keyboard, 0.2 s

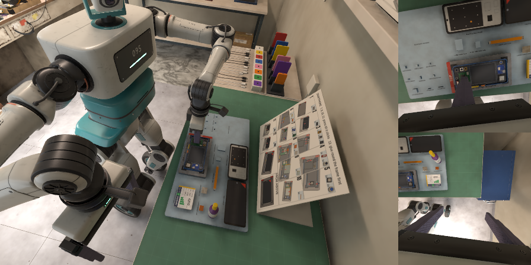R -155 491 134, 0 100 0, -35 0 -94, 128. L 33 659 512, 0 100 0, -17 0 -99, 0. Base. Camera 1505, 5 77 64, 100 -6 0

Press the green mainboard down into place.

L> f3
